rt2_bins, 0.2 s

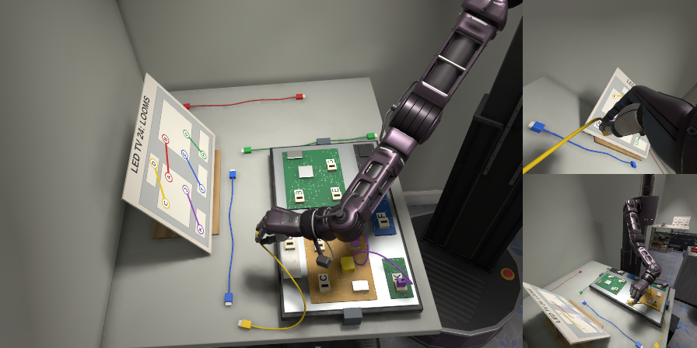R 609 -406 154, 22 -50 -84, 28 -79 55, 0, tips 13 32 105, 14 44 106, 5 38 53, -8 36 47, -18 35 43. Base. Camera 1019 -71 1040, -50 -38 -78, -55 83 -6

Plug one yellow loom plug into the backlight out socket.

0 125 125 134 127 96 116 255 128 128 128 128 128 128 128 128 128 128 128 128 128 128 128 128 128 128
